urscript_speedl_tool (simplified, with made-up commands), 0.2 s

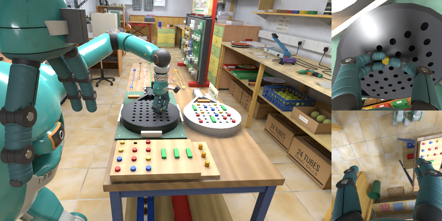R -124 136 220, 0 100 0, 4 0 100, 126, tips 0 -75 146, 12 74 147, -12 74 147. L -8 408 817, 0 100 1, -42 1 -91, 6, tips 0 12 129, 12 -10 130, -12 -11 130. Base. Camera 445, 2 44 90, 100 -4 0

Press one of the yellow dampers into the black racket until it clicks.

right: speedl(in_tool([0.000, 0.000, 0.000, 0.00, 0.00, 0.00]), a=5)
right: rq_move(0)
right: set_thumb([0.000, 0.000, 0.000])
right: set_index([0.000, 0.000, 0.000])
right: set_middle([0.000, 0.000, 0.000])
left: speedl(in_tool([0.000, 0.000, 0.005, 0.00, 0.00, 0.00]), a=5)
left: rq_move(255)
left: set_thumb([0.000, -0.003, -0.009])
left: set_index([0.000, 0.000, 0.000])
left: set_middle([0.000, 0.000, 0.000])
set_base([0.000, 0.000, 0.00])
